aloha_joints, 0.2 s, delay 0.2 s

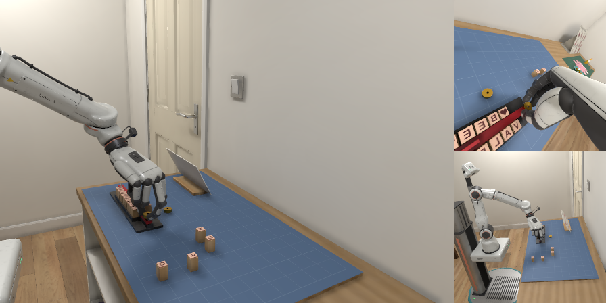R joints -17 -5 127 -61 60 79, 526 23 62, 1 1 -100, 63 -77 0, 17, tips 22 47 176, 34 85 178, 8 86 177, -14 61 80, -31 59 72. Torso joints 359. Base. Camera 344 -891 489, 41 87 -26, 91 -42 3
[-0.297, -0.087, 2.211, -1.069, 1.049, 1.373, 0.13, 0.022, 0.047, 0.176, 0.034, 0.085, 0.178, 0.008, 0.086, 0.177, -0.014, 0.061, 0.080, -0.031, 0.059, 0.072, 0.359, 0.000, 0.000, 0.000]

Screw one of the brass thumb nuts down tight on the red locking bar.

[-0.328, 0.200, 1.877, -1.093, 1.684, 1.701, 0.02, 0.024, 0.061, 0.172, 0.032, 0.077, 0.176, 0.008, 0.079, 0.175, -0.014, 0.062, 0.079, -0.031, 0.059, 0.072, 0.359, 0.000, 0.000, 0.000]
